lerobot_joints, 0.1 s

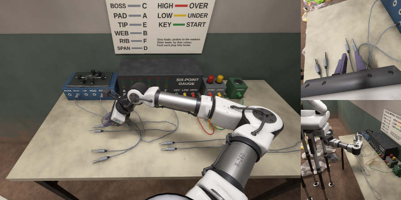R joints 33 90 -92 124 -78 49 -23, 550 336 865, -19 63 -75, 95 30 2, 23. Torso joints 568. Base. Head 20 44. Camera 248 27 1364, 68 24 -69, 34 -94 0
{"j1.pos": 32.8, "j2.pos": 89.7, "j3.pos": -92.3, "j4.pos": 123.6, "j5.pos": -77.9, "j6.pos": 49.0, "j7.pos": -22.5, "grip.pos": 20, "t1.pos": 568.0, "forward.pos": 0.0, "left.pos": 0.0, "turn_left.pos": 0.0, "pan.pos": 19.6, "tilt.pos": 43.6}

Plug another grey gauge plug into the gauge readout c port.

{"j1.pos": 32.0, "j2.pos": 88.7, "j3.pos": -92.6, "j4.pos": 122.5, "j5.pos": -76.5, "j6.pos": 50.0, "j7.pos": -25.7, "grip.pos": 20, "t1.pos": 568.0, "forward.pos": 0.1, "left.pos": 0.1, "turn_left.pos": 0.0, "pan.pos": 19.6, "tilt.pos": 43.6}
